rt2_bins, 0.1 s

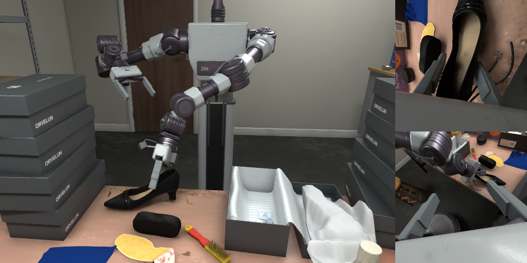R 404 -288 1061, 57 60 -56, 74 -67 2, 104. L 641 -191 803, 60 -19 -78, -79 4 -62, 58. Camera 1405 10 1298, -93 -7 -35, -8 100 0

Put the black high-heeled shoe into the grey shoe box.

0 128 128 128 128 128 128 0 127 129 142 127 128 128 136
